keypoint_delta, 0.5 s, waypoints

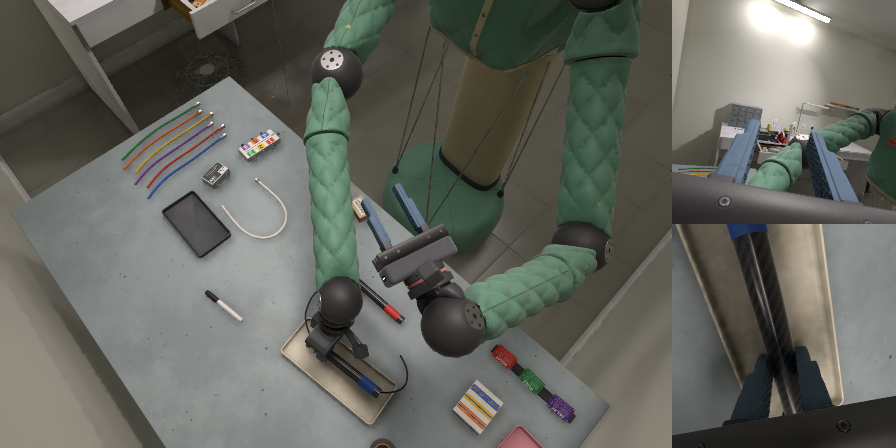R -52 1038 252, -18 96 -23, -59 -29 -75, 23. L 56 589 370, -44 -25 86, 89 0 45, 45. Camera 1072, -2 87 49, 100 3 0

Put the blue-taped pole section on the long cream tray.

R499511500510505512492496489 L500500500
